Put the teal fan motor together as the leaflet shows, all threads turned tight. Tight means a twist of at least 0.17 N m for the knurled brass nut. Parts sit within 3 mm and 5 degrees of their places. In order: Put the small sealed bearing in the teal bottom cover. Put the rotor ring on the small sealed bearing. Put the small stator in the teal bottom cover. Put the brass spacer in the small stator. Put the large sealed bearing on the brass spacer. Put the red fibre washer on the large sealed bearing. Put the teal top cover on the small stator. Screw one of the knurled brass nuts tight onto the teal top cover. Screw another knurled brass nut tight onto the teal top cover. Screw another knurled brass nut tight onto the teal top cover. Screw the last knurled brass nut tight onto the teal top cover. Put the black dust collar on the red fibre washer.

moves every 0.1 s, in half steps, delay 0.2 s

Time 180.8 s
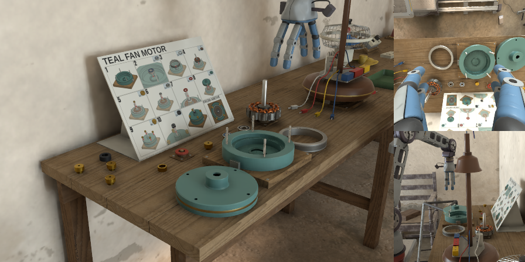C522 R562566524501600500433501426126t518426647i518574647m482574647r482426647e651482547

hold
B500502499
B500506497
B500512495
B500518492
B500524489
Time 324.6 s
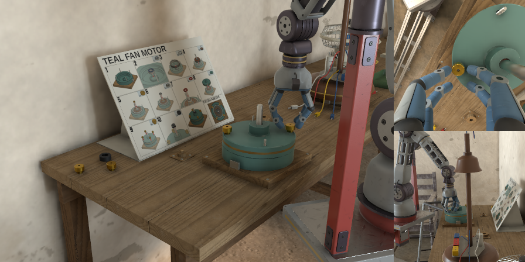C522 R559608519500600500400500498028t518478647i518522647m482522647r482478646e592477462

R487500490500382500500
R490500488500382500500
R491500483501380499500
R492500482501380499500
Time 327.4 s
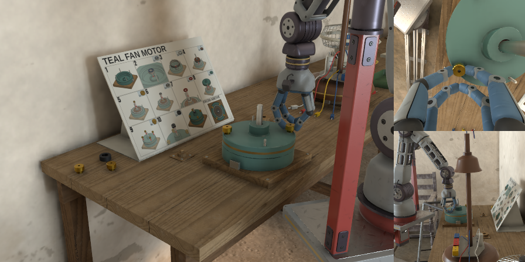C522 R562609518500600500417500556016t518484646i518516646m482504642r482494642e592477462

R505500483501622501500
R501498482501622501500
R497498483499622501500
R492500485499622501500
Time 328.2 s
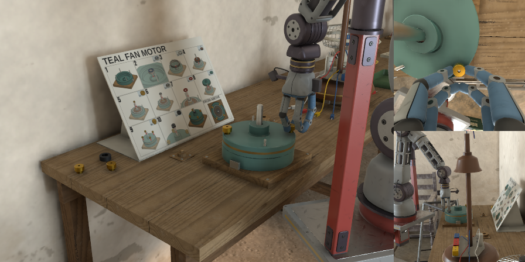C522 R562609511500600500572500570016t518484646i518516646m482505642r482494643e594476457

R479500499501622501500t500520491i499473488m500485492r500515492
R480500503501622501500t500519491i499474488m500486492r500514492
R482498508500622500500t500518492i499475489m500487493r500513493
R485498510499614501500t501517493i499476490m500488494r500512494
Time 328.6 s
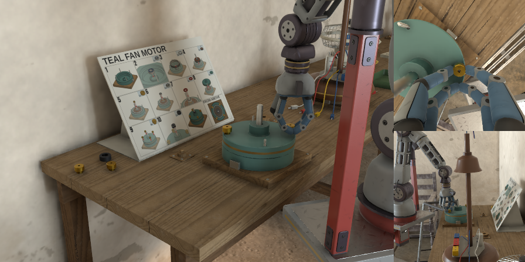C522 R559609510500600500599500488017t518484646i518517646m482505643r482494643e593476457

R490500507500574500500i499477490m500489494
R496500504t501516493i499477490r500511494
R499500501501504501500i499478490
Ri499478491m500490495r500510495
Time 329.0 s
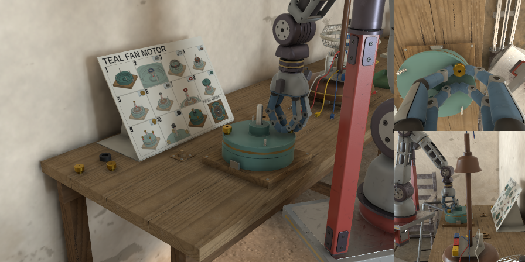C522 R556609511500600500571499430017t518484646i518517646m482505643r482494643e592476459

hold
Rt500512495i499483493m500492496r500508496
R501498501500490500500t500504499i500494499m500497499r500503499
R503498500500482500500t500499500i500500501m500501500r500499500
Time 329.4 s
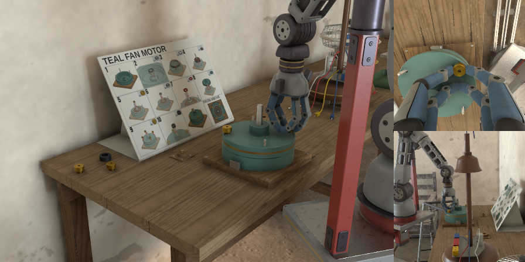C522 R556609511500600500570500429017t519484646i518517646m482505643r482494643e592476459

R504500498500474500500i500501500
R506500497501460499500t500499500
R508498494501430499500i500500499m500501500r500499500
R514496494500398500500t500497500i500502499m500503500r500497500
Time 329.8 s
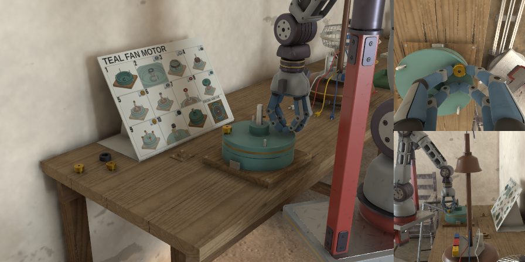C522 R557609511500600500583500444021t518482647i518520647m482507643r482492643e592476458

R517498497500384500500t500495499i500504499m500509501r500492501
R518498501501380499500t500495499m500512502r500490502
R519498504501380499500t500498500i500502500m500511503r500491503
R517498508500380500500t500501500i500499500m500507502r500493502
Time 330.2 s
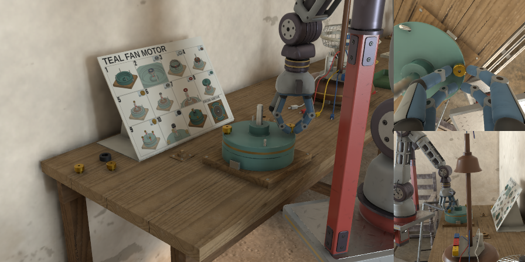C522 R559608510500600500600500508028t518478646i518522646m482512644r482487644e594476457

R514500511499380499500m500504501
R512500514501380499500t500501500
R508500518501380499500
R503500520501380499500
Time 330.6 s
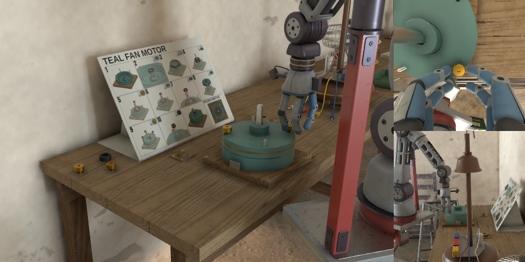C522 R563608512500600500557500582028t518478646i518522646m482521646r482479646e595476457

R499500518500380500500
R496500516500380500500
R493500516501380499500
R489500514501380499500
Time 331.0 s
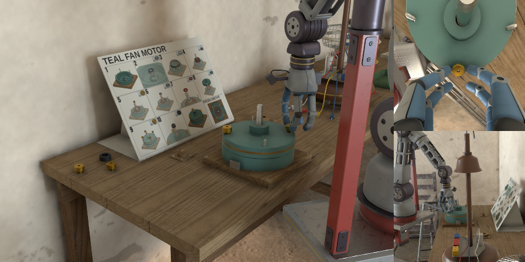C522 R563608516500600500474500596028t518478646i518522646m482521646r482479646e594476459

R486500512501380499500
R483500509500380500500
R482500505500380500500
R482500502501380499500
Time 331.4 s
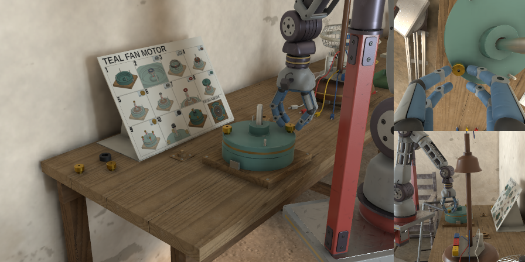C522 R561608519500600500409500541028t518478646i518522646m482521646r482479646e593477461

R483500498501380499500
R483500492500380500500
R484500488500380500500
R488500486501380499500
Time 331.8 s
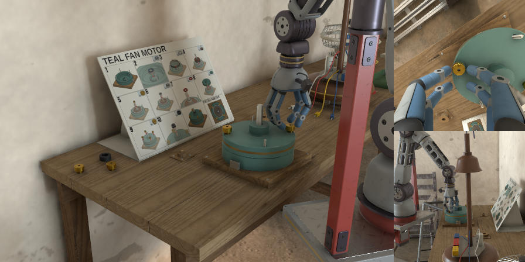C522 R557608519500600500410500456028t518478646i518522646m482521646r482479646e591477463

R491500486501380499500
R494500483500382500500
R498500482500382500500
R502500483501388499500
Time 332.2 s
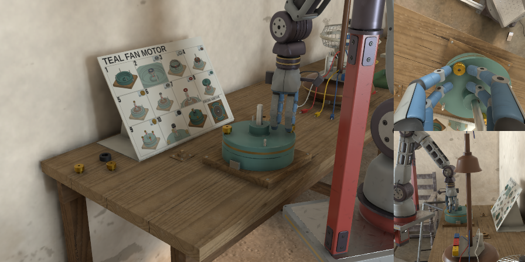C522 R555608515500600500487500401028t518478646i518522646m482521646r482479646e591477461

R502500489501428499500
hold
R500500500500496500500
hold
